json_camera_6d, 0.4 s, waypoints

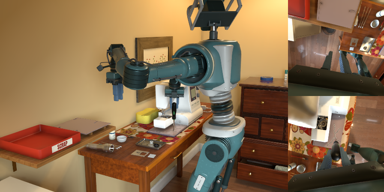R 181 60 1757, 3 89 46, 99 3 -13, 25. L -116 7 1324, 1 98 21, 50 -19 84, 23. Base. Camera 1382, -2 -98 -21
{"right": {"position": [0.181, 0.060, 1.757], "rotation": [0.132, -0.456, 0.880, 0.991, 0.034, -0.131], "gripper": 0.025}, "left": {"position": [-0.116, 0.007, 1.324], "rotation": [-0.863, -0.096, 0.496, 0.505, -0.188, 0.842], "gripper": 0.023}, "base": [0.000, 0.000, 0.000]}

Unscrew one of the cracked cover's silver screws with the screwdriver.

{"right": {"position": [0.181, 0.060, 1.757], "rotation": [0.855, -0.263, 0.447, 0.518, 0.381, -0.766], "gripper": 0.000}, "left": {"position": [-0.115, 0.008, 1.325], "rotation": [-0.865, -0.093, 0.493, 0.501, -0.188, 0.845], "gripper": 0.023}, "base": [0.000, 0.000, 0.000]}
